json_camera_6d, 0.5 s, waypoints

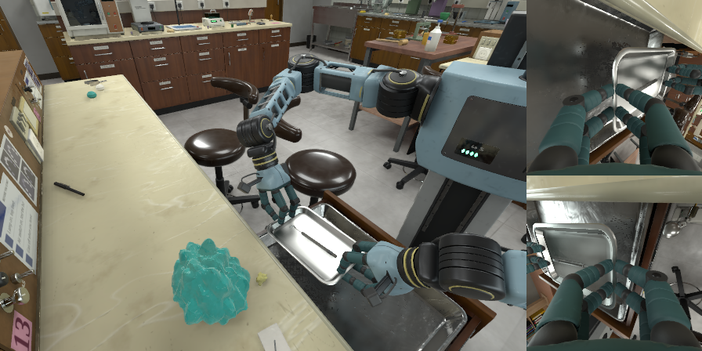R 52 101 645, 32 92 21, -57 0 82, 0, tips 19 -7 130, 19 5 129, -19 5 129, -19 -7 130. L 178 190 523, -42 32 85, -48 -87 9, 0, tips 19 7 131, 19 -5 130, -19 -5 129, -19 8 131. Camera 1263, 1 -80 -60
{"right": {"position": [0.052, 0.101, 0.645], "rotation": [-0.761, 0.383, -0.524, -0.566, 0.003, 0.824], "gripper": 0.000, "thumb": [0.019, -0.007, 0.130], "index": [0.019, 0.005, 0.129], "middle": [-0.019, 0.005, 0.129], "ring": [-0.019, -0.007, 0.130]}, "left": {"position": [0.178, 0.190, 0.523], "rotation": [-0.770, 0.373, -0.517, -0.483, -0.870, 0.093], "gripper": 0.000, "thumb": [0.019, 0.007, 0.131], "index": [0.019, -0.005, 0.130], "middle": [-0.019, -0.005, 0.129], "ring": [-0.019, 0.008, 0.131]}}

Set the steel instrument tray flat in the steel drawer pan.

{"right": {"position": [0.110, 0.165, 0.634], "rotation": [-0.764, 0.380, -0.522, -0.563, 0.006, 0.827], "gripper": 0.000, "thumb": [0.019, 0.015, 0.117], "index": [0.019, -0.028, 0.103], "middle": [-0.019, -0.028, 0.103], "ring": [-0.019, 0.029, 0.101]}, "left": {"position": [0.236, 0.254, 0.513], "rotation": [-0.772, 0.376, -0.513, -0.484, -0.870, 0.091], "gripper": 0.000, "thumb": [0.019, -0.020, 0.114], "index": [0.019, 0.029, 0.103], "middle": [-0.019, 0.027, 0.105], "ring": [-0.019, -0.029, 0.102]}}
